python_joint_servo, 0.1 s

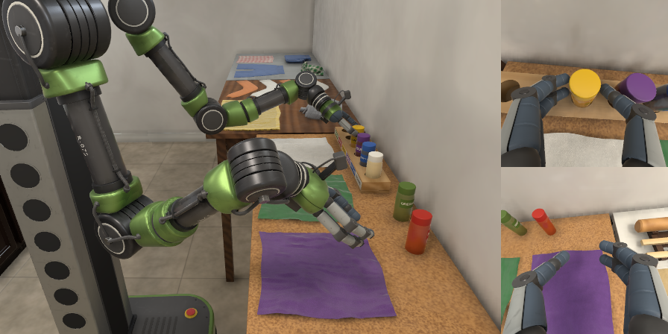R joints 30 5 125 57 -97 70, 569 -339 986, 77 -5 -64, -6 -100 0, 44, tips 0 -31 145, 12 30 147, -12 30 147. L joints 17 25 83 55 -80 54, 755 290 908, 77 -5 -64, -6 -100 0, 44, tips 0 31 146, 12 -30 147, -12 -30 147. Torso joints 570. Base. Camera 378 -862 1369, 1 89 -45, 100 -3 -2
right.servo_j([0.520, 0.084, 2.176, 1.000, -1.693, 1.216])
right.gripper.move(0.044)
right.move_thumb(0.000, -0.031, 0.145)
right.move_index(0.012, 0.030, 0.147)
right.move_middle(-0.012, 0.030, 0.147)
left.servo_j([0.289, 0.428, 1.444, 0.958, -1.398, 0.950])
left.gripper.move(0.044)
left.move_thumb(0.000, 0.031, 0.146)
left.move_index(0.012, -0.030, 0.147)
left.move_middle(-0.012, -0.030, 0.147)
torso.move(0.570)
base.move(0.000, 0.000, 0.000)

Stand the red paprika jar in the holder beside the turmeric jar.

right.move_thumb(0.000, -0.030, 0.145)
left.servo_j([0.293, 0.414, 1.498, 0.955, -1.424, 0.981])
